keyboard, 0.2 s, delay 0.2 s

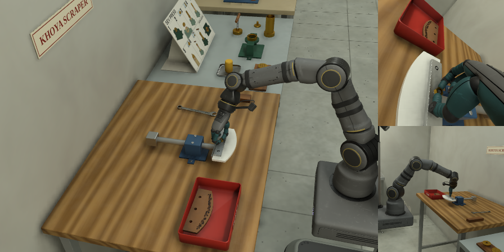R 51 952 1062, 1 100 0, -68 0 -73, 3, tips 15 27 90, 16 48 91, 6 36 56. Base. Camera 1023, -4 63 77, 100 6 0

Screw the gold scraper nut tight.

> d1 f1 w1 i1 e19 x3 middle 0 1 -1
